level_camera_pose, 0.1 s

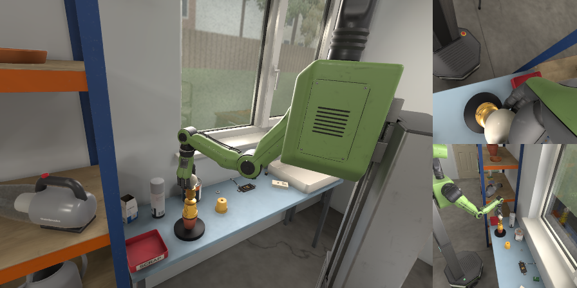R -81 519 856, 14 83 54, -24 56 -80, 52, tips 16 13 125, 22 80 126, 4 80 126, -12 75 122. Base. Camera 812, 3 36 93, 100 -7 0
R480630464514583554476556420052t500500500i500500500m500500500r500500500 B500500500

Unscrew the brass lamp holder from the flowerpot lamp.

R480631464486583555514556419038t499511499i499495499m499498499
